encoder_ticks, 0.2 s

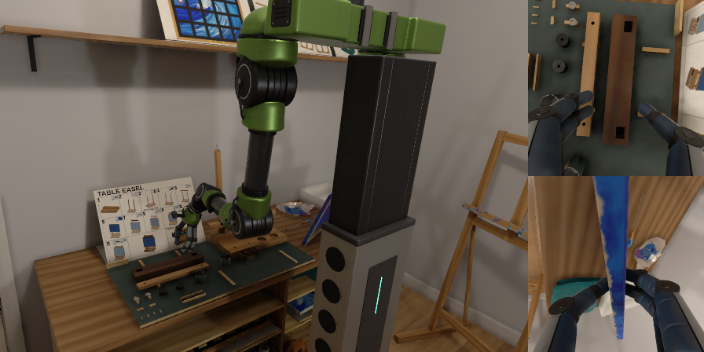R joints 41 -3 118 -23 -105 -63, 392 -510 245, 49 -16 -86, 83 38 41, 9, tips 0 -13 144, 12 13 146, -12 13 146. L joints -9 0 89 154 54 9, 521 240 104, -3 35 -94, 100 -1 -4, 62, tips 0 40 146, 12 -39 147, -12 -39 147. Torso joints 754. Base. Camera -619 762 773, 75 -59 -29, -61 -79 6
2516,2010,3385,1785,851,1334,9,0,-13,144,12,13,146,-12,13,146,1948,2048,3059,3801,2664,2154,62,0,40,146,12,-39,147,-12,-39,147,754,0,0,2048

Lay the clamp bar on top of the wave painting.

2517,2038,3401,1754,876,1127,0,0,11,131,12,-7,136,-12,-7,137,2033,2042,3029,3841,2577,2091,62,0,40,146,12,-40,147,-12,-38,147,754,0,0,2048
